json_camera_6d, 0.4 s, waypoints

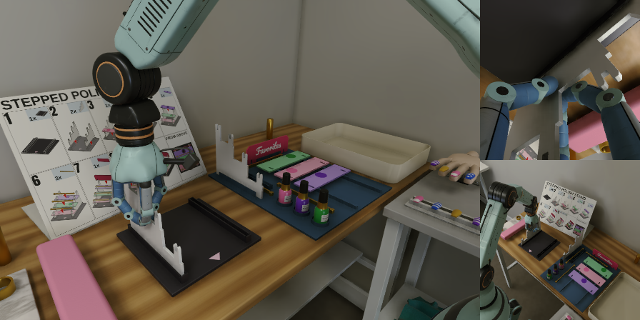R -174 107 547, -2 92 38, -49 32 -81, 0, tips 0 -11 145, 0 6 142, -7 3 144. Base. Camera 393, 1 -92 -40
{"arm": {"position": [-0.174, 0.107, 0.547], "rotation": [0.872, 0.205, -0.445, -0.489, 0.320, -0.811], "gripper": 0.000, "thumb": [0.000, -0.011, 0.145], "index": [0.000, 0.006, 0.142], "middle": [-0.007, 0.003, 0.144]}, "base": [0.000, 0.000, 0.000]}

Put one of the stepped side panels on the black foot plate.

{"arm": {"position": [-0.174, 0.110, 0.548], "rotation": [0.872, 0.203, -0.446, -0.490, 0.319, -0.811], "gripper": 0.003, "thumb": [0.000, -0.013, 0.145], "index": [0.002, 0.006, 0.142], "middle": [-0.008, 0.004, 0.143]}, "base": [0.000, 0.000, 0.000]}
